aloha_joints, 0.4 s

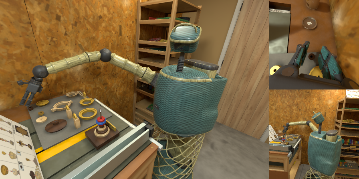R joints 118 27 48 64 -67 -48 21, 1071 -256 960, 54 7 -84, 14 -99 0, 40. Torso joints 474. Base. Camera 658 668 1401, -34 -84 -41, -93 36 4
[2.065, 0.475, 0.845, 1.112, -1.161, -0.831, 0.368, 0.36, 0.474, 0.000, 0.000, 0.000]

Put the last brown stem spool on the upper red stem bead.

[2.055, 0.472, 0.826, 1.123, -1.168, -0.804, 0.391, 0.36, 0.474, 0.000, 0.000, 0.000]
